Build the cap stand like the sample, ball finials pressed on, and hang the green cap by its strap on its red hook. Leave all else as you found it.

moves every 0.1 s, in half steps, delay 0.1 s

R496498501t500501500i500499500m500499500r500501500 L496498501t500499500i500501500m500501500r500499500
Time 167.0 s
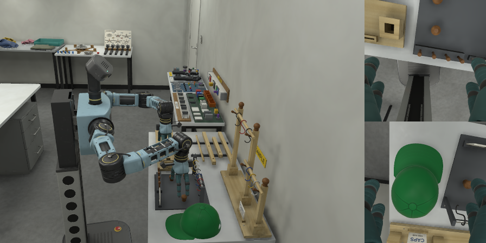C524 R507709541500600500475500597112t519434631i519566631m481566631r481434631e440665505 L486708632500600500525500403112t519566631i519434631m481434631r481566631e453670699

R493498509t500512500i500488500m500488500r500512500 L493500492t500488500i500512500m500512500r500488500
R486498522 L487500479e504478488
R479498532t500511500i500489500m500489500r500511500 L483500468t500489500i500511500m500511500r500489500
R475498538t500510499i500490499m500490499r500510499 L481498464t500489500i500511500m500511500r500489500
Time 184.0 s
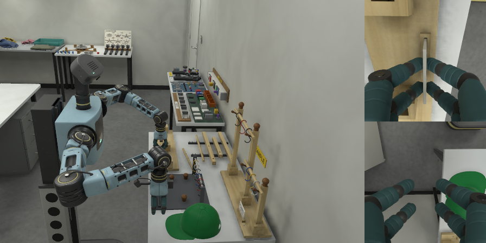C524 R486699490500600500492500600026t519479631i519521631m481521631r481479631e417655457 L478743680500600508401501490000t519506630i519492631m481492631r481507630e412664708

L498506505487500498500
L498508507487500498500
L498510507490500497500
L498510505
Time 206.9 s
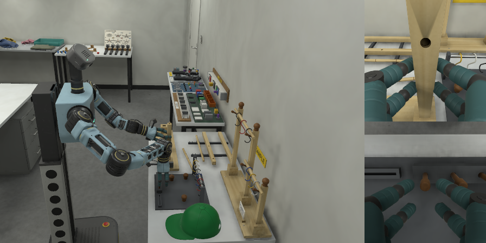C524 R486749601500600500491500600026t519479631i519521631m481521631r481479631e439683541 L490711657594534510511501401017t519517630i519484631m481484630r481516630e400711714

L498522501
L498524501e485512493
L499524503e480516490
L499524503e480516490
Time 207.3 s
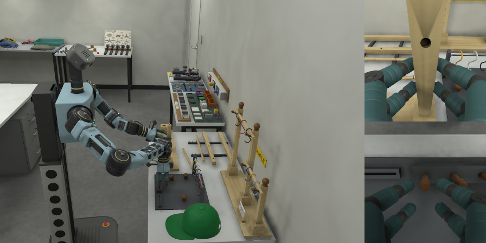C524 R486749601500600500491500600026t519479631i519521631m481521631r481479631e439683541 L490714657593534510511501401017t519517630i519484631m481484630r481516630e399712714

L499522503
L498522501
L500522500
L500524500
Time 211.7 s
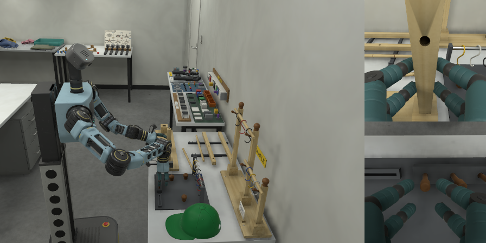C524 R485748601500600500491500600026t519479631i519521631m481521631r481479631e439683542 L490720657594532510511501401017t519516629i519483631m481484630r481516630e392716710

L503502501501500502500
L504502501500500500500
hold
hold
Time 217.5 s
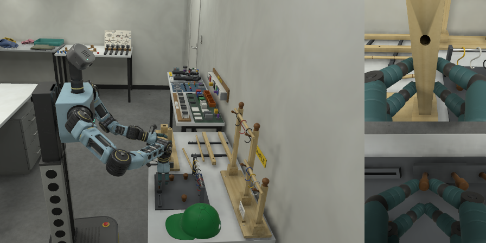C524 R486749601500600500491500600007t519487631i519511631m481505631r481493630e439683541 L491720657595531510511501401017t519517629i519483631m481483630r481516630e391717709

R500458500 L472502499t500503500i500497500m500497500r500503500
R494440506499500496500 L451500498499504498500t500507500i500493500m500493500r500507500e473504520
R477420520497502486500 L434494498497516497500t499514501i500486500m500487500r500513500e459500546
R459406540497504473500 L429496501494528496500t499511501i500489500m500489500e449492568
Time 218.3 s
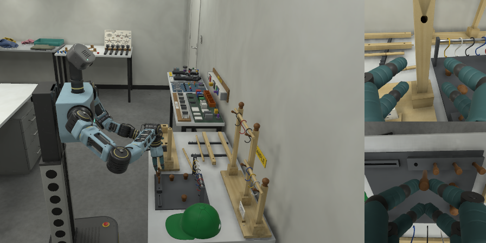C524 R479727609519598497494504600007t519487631i519511631m481505631r481493630e440677539 L478720657595529491492497400045t519531631i519469631m481469631r481531631e380716722

R433400580496506451500e552478577 L482490534494548494500e469444593
R436402585496506451500e564452599 L495488540494548494500e490428599
R440406590496504451500e566422619 L512484547494548494500e510414596
R447410592496502451500e559402634 L523484549496548493500e526406586
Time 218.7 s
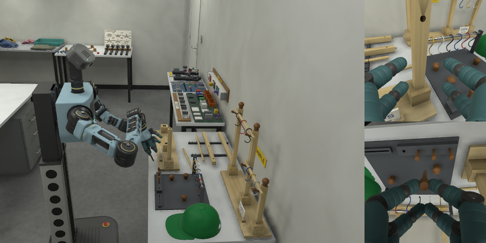C524 R469710622545589494500507600007t519487631i519511631m481505631r481493630e448674550 L474719661590525465465494406045t518531631i519469631m481469631r481531631e373708737

R454418594498498450500e544382641 L531486548496548493500e542402574
R463424595499496449500e522370645 L536490543498548494500
R475436593502492451500e503374630 L540494537498548494500
R489448586507488453500e487388608 L540496531500546494500
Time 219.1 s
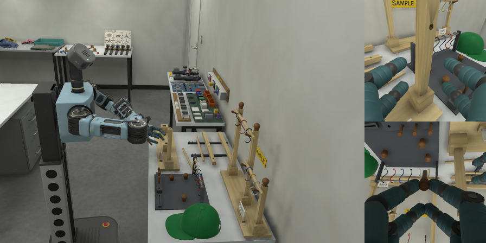C524 R462696637569572492502509600007t519487631i519511631m481505631r481493630e456656573 L478717667578520441441494420045t518531631i519469631m481469631r481531631e379693750

R505464575510484456500e478400577 L538502523501546496500
R516478558514480459500e474414553 L532504514501548496500
R520488540514480468500e477430531 L530510507503548497500e579458483
R519496523513484476500e481448517 L525512500503548497500
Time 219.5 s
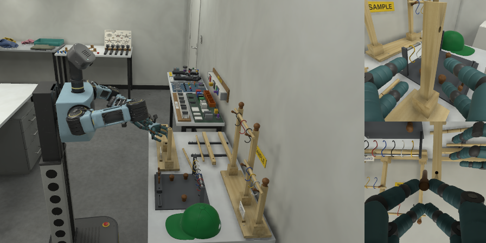C524 R462688651586551500497505600007t519487631i519511631m481505631r481493630e454638589 L484717671560517422421496438045t518531631i519469631m481469631r481531631e390681752

R512498511e487468506 L522514497503548497500
L520516491501548497500
L518518490501548497500
L517518481501546496500
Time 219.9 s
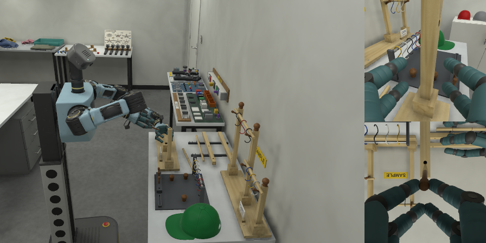C524 R465688655590542509490501600007t519487631i519511631m481505631r481493630e451632591 L488719671540517410409498459045t518531631i519469631m481469631r481531631e403678747

L515518465501540497500
L513518447501532497500
L511514439502520499500
L506510443
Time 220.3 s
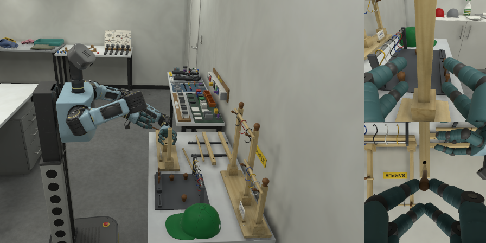C524 R465688655590542509490500599007t519487631i519511631m481505631r481493630e451631591 L491723667514516402401499486045t518531631i519469631m481469631r481531631e415680734

L502506463
L500502481
hold
hold
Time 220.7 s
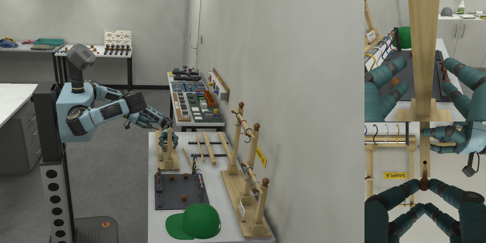C524 R465688655590542509490500599007t519487631i519511631m481505631r481493630e451631591 L492724659510517402401500490045t518531631i519469631m481469631r481531631e418682729

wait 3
R497498497 L499498498
hold
L499498496
hold
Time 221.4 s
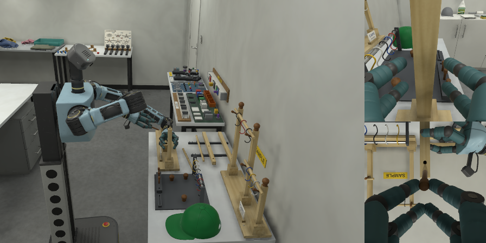C524 R465688655590542509490500599007t519487631i519511631m481505631r481493630e451631591 L492724659510517402401500490045t518531631i519469631m481469631r481531631e419682728

hold
hold
R516510499 L497500499t500498500i500502500m500502500r500498500
R534518501 Lt500488500i500512500m500511500r500489500
R547520503 L499500498
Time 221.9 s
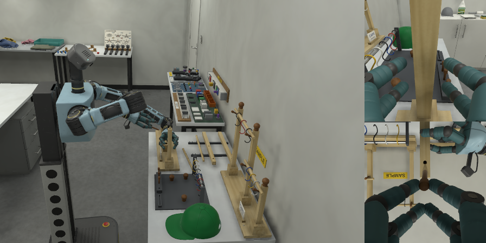C524 R466688655590542509490500599007t519487631i519511631m481505631r481493630e451631591 L492724659510517402401500490045t518530631i519469631m481469631r481531631e419682728

R549514502 L499500498t500488500i500512500m500511500r500489500
R534506501502500499500 Lt500495500i500505500r500491500
Lt501500500i500505500m500504500r500496500
R504500499 L497500499t500501500i500500499m500500501r500499501
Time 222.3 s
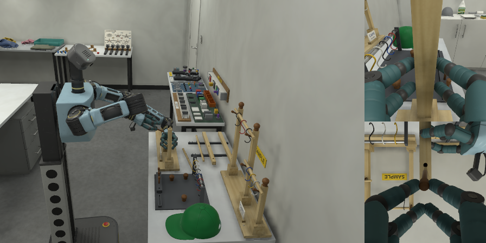C524 R473691655590542509490500600007t519487631i519511631m481505631r481493630e452633588 L492724659510517402401500490021t518518631i519481631m481480631r481519631e419682728

Lt500487496i500519493m500517494r500484494
Lt500476488i500534481m500533482r500468482
Lt500470483i500543471m500542472r500459472
Lt500473485i500540474m500539475r500462475
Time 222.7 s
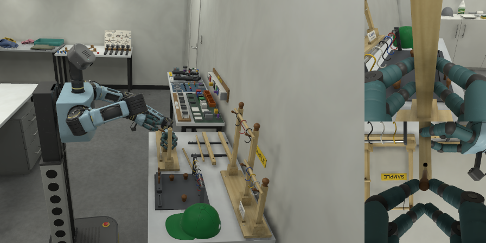C524 R474691655590542509490500599007t519487631i519511631m481505631r481493630e452633588 L492724659510517402401500490017t519516630i519483631m481483631r481516630e419682728

Lt500474486i500539475m500538476r500464477
Lt500475487i500538476m500537476
hold
R500502500 Lm500537477
R503508503499502503500
R508514504497502503500
R510516505
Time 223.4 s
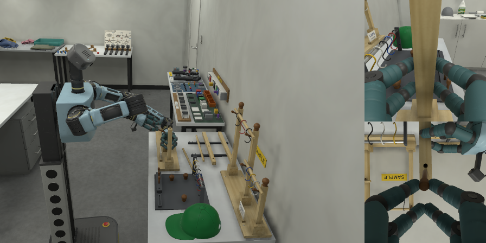C524 R475692656590542509490500600007t519487631i519511631m481505631r481493630e452633588 L492724659510517402401500489017t519516630i519483631m481483631r481516630e419682728

R511514502
R511510502
R511506501
R511502501
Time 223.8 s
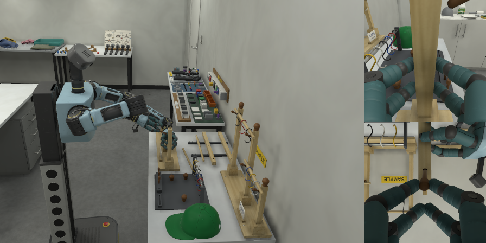C524 R477694656590543508491501600007t519487631i519511631m481505631r481493630e453635589 L492724659510517402401500489017t519516630i519483631m481483631r481516630e419682728

R510500499
R510502499
R508502499
hold
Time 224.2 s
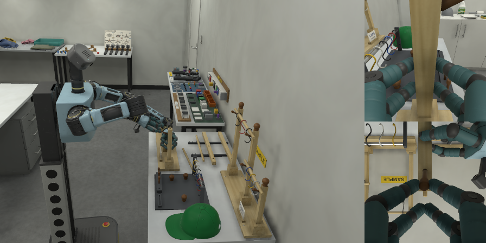C524 R479695656590543508491501600007t519487631i519511631m481505631r481493630e453635588 L492724659510517402401500489017t519516630i519483631m481483631r481516630e419682728

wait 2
Rt500504498i500493497m500494497r500506497
R499500498t500500501i500501500m500501500r500501500
R497500499t500498500i500502500m500502500r500498500
Rt500496500i500504500m500504500r500496500
Rt500489500i500510500m500515500r500487500
Rt500480500i500520499m500524500r500478500
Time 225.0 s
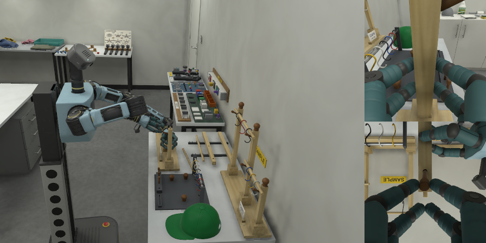C524 R479695656590543508491501600012t519485631i519513631m481507631r481491631e453635588 L492724659510517402401500489017t519516630i519483631m481483631r481516630e419682728

Rt500486500i500516499
Rt500493500
Ri500504500r500494500
hold
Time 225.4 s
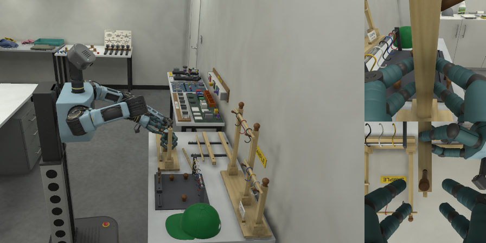C524 R479695656590543508491501600045t519468631i519530631m481529631r481472631e453635588 L492724659510517402401500489017t519516630i519483631m481483631r481516630e419682728

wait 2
R502502499502500499500
R508506499
R521512499504498499500
R534518499e502506495
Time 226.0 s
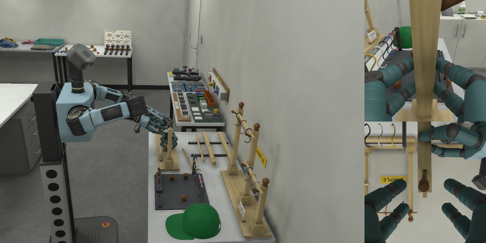C524 R480695657590543508491500600046t519469631i519531631m481531631r481469631e453636588 L492724659510517402401500489017t519516630i519483631m481483631r481516630e419682728

R547526501
R558530503500500500500
R561530504
R558528503
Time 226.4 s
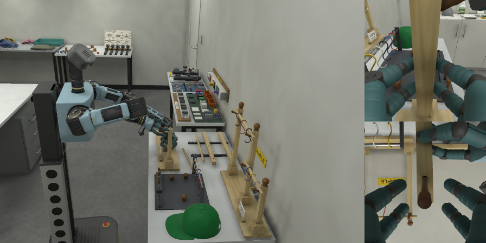C524 R487699657590543509490499600046t519469631i519531631m481531631r481469631e454637588 L492724659510517402401500489017t519516630i519483631m481483631r481516630e419682728

R547522503
R537518502
R528512501
R523510500
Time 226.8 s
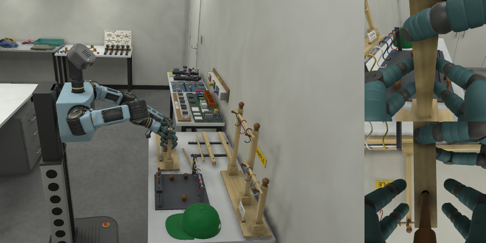C524 R495703658590543509490500600046t519469631i519531631m481531631r481469631e454641588 L492724659510517402401500489017t519516630i519483631m481483631r481516630e419682728

R521510499
R523510500 Lt500476488i500539475r500465478
R528512501
R524512502e500504506
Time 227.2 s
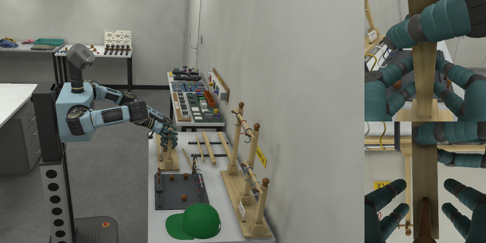C524 R498705658590543509490499600046t519469631i519531631m481531631r481469631e455642587 L492724659511517402401500489017t519516630i519483631m481483631r481516630e419682728

R519508500
hold
R510504499
hold
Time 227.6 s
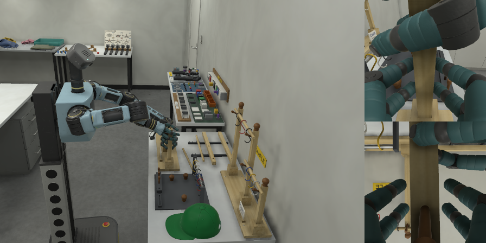C524 R501706658590543509490500599046t519469631i519531631m481531631r481469631e455642588 L492724659511517402401500489017t519516630i519483631m481483631r481516630e419682727

hold
R504500499t500501500i500498500m500498500r500502500 Lt500481492i500531483m500530484r500472485
R497498499i500499500m500499500r500501500 L495498504t500494498i500511496m500511496r500490496
R489494498 L493496522t500501500i500499500m500499500r500501500
R475488496 L489492542501500497500t500503500i500497500m500497500r500503500
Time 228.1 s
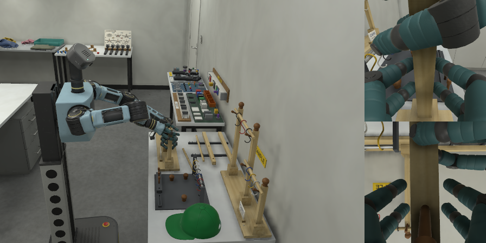C524 R500706658590543509490500600045t519469631i519530631m481530631r481470631e455642588 L492724659511517402401499489019t519516630i519481631m481481631r481516630e419682727

R447474495 L484490558508492493500t500505500i500496500m500496500r500505500
R417460493 L478488560515484488500t500510500i500492500m500492500r500510500
R390448489e491466503 L475490545522476484500m500493500r500508500
R381440480500500500500 L474492528525472481500i500495500
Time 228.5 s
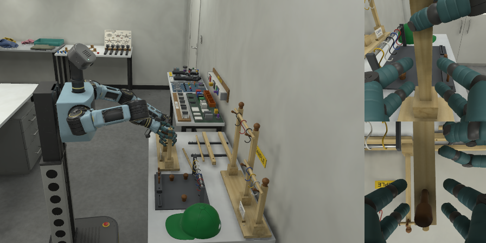C524 R492702658590543509490499599045t519470631i519530631m481530631r481470631e454640587 L491724668517521404401504484032t519524630i519476631m481476631r481523631e415680735

R394432456499500509500 L474496515529470479500
R422428427498502520500 L476496510529468479500t500500501
R463450399498502530500 L477498508531468479500r500501501
R500482377497502535500e483482347 L477498508531466479500
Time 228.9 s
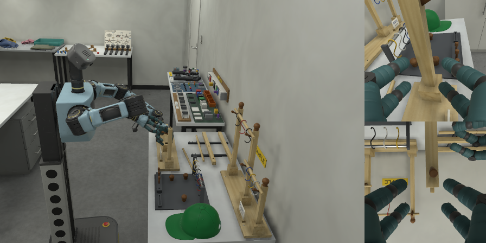C524 R476691651587549509490499599045t519470631i519530631m481530631r481470631e453633583 L487723672536533413407519469039t519528631i519472631m481473631r481527631e404674747

R529524376497500533500e479506347 L477498508529466479500
R546556383497500528500e474524363 L477498508529466479500
R557576396497502522500 L476498510529468479500
R562586403498502520500 L476498510529468479500e487468513
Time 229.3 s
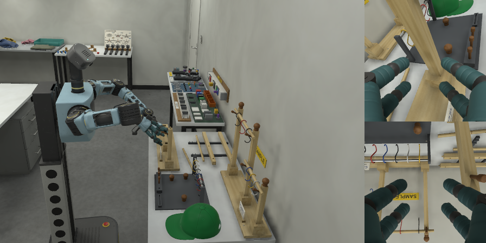C524 R480695631577564509490499599045t519470631i519530631m481530631r481470631e450632558 L484724673556541428418536457039t519527631i519472631m481472631r481528631e397669753

R565590406498502520500 L476500510531468479500
R565590406498500520500 L476504510531466481500
R567588405496500520500 L476504510531466481500
R569586404496500520500e468552439 L478502510531466479500
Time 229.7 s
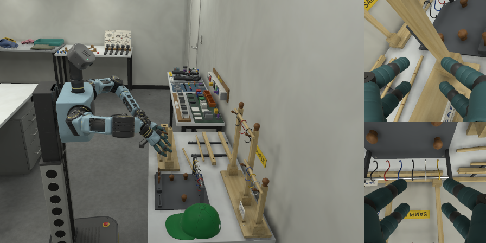C524 R491710616569572508491498600045t519470631i519530631m481530631r481470631e445640543 L481724676573544448432554450039t519527631i519472631m481472631r481528631e395665755

R572582403497500522500e472554450 L478502510531466479500
R573578399496502525500e475550458 L478502510531466479500
R574570396496502527500 L480500509529468479500
R574568394495502529500 L480502509529468479500
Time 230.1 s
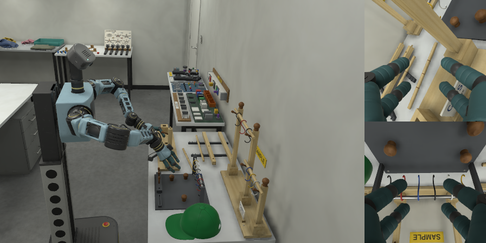C524 R503725599559581506491499600045t519470631i519530631m481530631r481470631e440648534 L478724678586542471449570449039t519527631i519472631m481472631r481528631e396667754

R570570402497500528500 L482502508523472481500
R564576416498500524500 L485500505518478485500
R549576445497500516500e521538524 L489500504512486492500e513516489
R533568472499500509500 Le511508490
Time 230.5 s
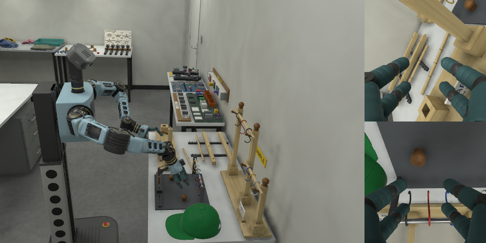C524 R514737583545589505491499600045t519470631i519530631m481530631r481470631e440652533 L475725679593536489463580453039t519527631i519472631m481472631r481528631e400672751

R514546491
R504524499
hold
hold
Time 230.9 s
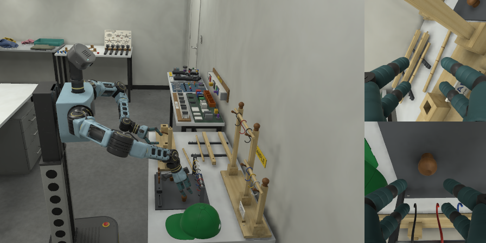C524 R517745581543590504491499600045t519470631i519530631m481530631r481470631e442657536 L475725680593535491465581454039t519527631i519472631m481472631r481528631e401673750

hold
R498498501
hold
L499500503
R499496503
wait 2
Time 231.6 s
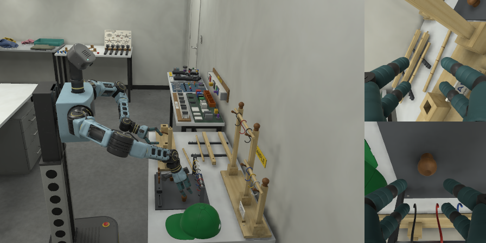C524 R517745581543590504491499600045t519470631i519530631m481530631r481470631e442657536 L475725680593535491465581454039t519527631i519472631m481472631r481528631e401673750

hold
R499512503
R501526504
R504540505498500501500
R504544505
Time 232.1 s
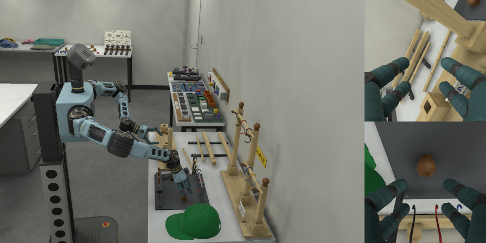C524 R518746582543590504491499600045t519470631i519530631m481530631r481470631e443658537 L475725680593535491465581454039t519527631i519472631m481472631r481528631e401673750

R501542504
R501536502
R498522501 L498498501
hold
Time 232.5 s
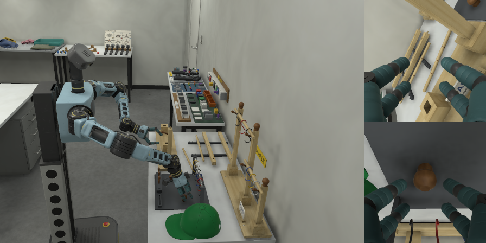C524 R519754582542591504491500600045t519470631i519530631m481530631r481470631e445661540 L475725680593535491465581454039t519527631i519472631m481472631r481528631e401673750

hold
hold
Rt500506500i500494500m500494500r500506500
Rt500512500i500488500m500488500r500512500
Rt500512500i500488500m500488500
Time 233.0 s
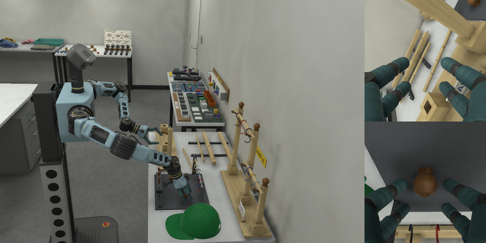C524 R518755582542590504491500600043t519471631i519530631m481530631r481471631e445662541 L475725680593535491465581454039t519527631i519472631m481472631r481528631e401673750

Rt500504499i500494499m500494499r500506499
Rt500507497i500488496m500489496r500511496
Rt500511496i500482493m500484494r500516494
Rt500512496m500485494r500515494
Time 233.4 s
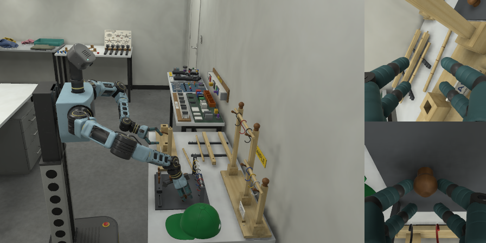C524 R518755582542590504491500600026t519479631i519521631m481518630r481482630e445662541 L475725680593535491465581454039t519527631i519472631m481472631r481528631e401673750

Rt500512496i500482494m500489496r500511496
Rt500512496m500495498r500505498
hold
hold
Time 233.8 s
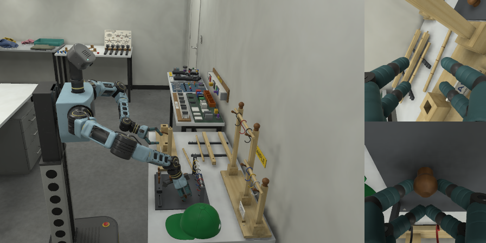C524 R519755582542590504491500600024t519481630i519521631m481507626r481494626e445662541 L475725680593535491465581454039t519527631i519472631m481472631r481528631e401673750

R497478499 L500500506502500506500
R496454499 L501500515507500514500
R492430503 L502500525512500528500
R489416510e488460479 L502500531517500537500
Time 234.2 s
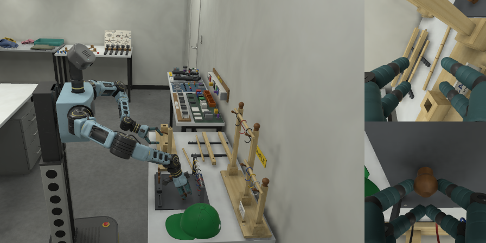C524 R518751582542590504491500600024t519481630i519521631m481507626r481494626e444661540 L475725681592540492461581455039t519527631i519472631m481472631r481528631e401672751

R479408532501500502500 L504500537517500543500
R471404557503500503500 L505502539518500545500
R467402575504498505500 L507502538518500545500e515444499
R468400585504498505500 L507502538519500544500
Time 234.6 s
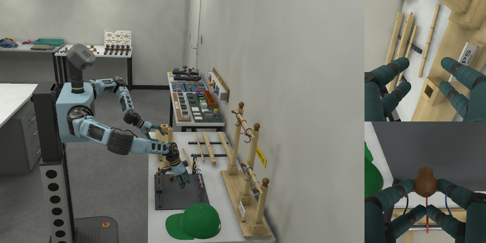C524 R515736588542591504491499600024t519481630i519521631m481507626r481494626e442655536 L476726687580560497443574463039t519527631i519472631m481472631r481528631e401665752

R470400591502498506500 L507502538520500546500
R472400592i500481493 L505502539518500547500
R476398591501500504500 L505502539518500547500
R479398592e520454546 L505502539518498547500
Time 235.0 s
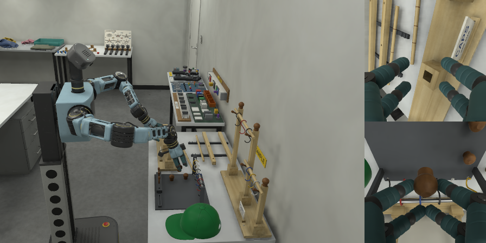C524 R511720602540592506490498600024t519481630i519521631m481507626r481494626e444648539 L477727694562578505426561471039t519527631i519472631m481472631r481528631e404656751

R481398591 L505502539520498546500
R481400593501498502500 L506502536518500547500
R479402594 L506502536518500547500
R476404597 L506502536518500545500
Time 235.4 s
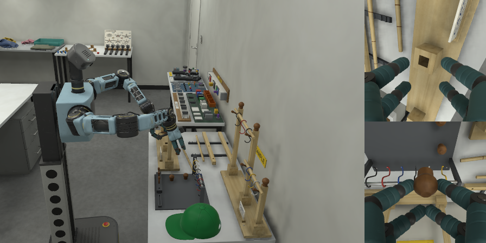C524 R508703618539592506490497599024t519481630i519521631m481507626r481494626e448641548 L478728701540591514412542477039t519527631i519472631m481472631r481528631e408652747

R473408598499500498500e516456577 L506504536519500544500e542488456
R468414602e512456583 L506504536519500544500
R461422607499500496500e507458588 L506504536519500544500
R456432611499500496500e505464594 L506504536519500544500
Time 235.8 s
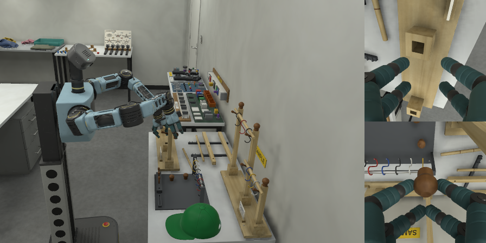C524 R504688634539592506490498599024t519481630i519521631m481507626r481494626e450634559 L479729707516596525404521480039t519527631i519472631m481472631r481528631e415650741

R450440612498500494500e500468597 L506504530515500537500
R450454608498500494500e497476596 L503502522512500530500
R463482583e498488579
R478512554
